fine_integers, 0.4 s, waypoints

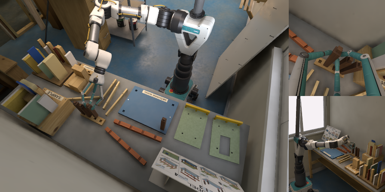R 779 -311 165, 81 6 -59, 8 -100 0, 20, tips 0 -23 199, 10 8 197, -11 8 197. Base. Camera 945 200 927, -43 -30 -85, -51 86 -5
77940,-31064,16462,-27667,-1113,-14065,2018,0,-2340,19932,1032,804,19724,-1056,756,19730,0,0,0

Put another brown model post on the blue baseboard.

67731,-21106,18260,-27479,-1562,-13869,532,0,-422,19368,862,-521,19439,-958,-492,19444,8,-15,1
